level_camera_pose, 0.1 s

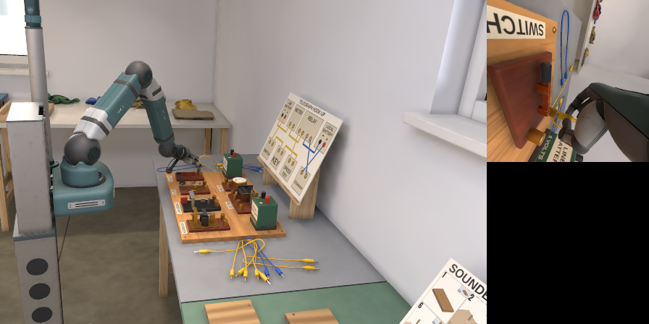R -145 684 1870, 81 53 25, -28 -2 96, 0, tips 16 35 106, 19 56 108, 6 46 62. Base. Camera 755, 2 33 94, 100 -7 0
R464671717581553525472498596000t500500500i500500500m500500500 B500500500

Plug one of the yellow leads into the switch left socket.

R464674717581553524472499596000t505522485i505478483
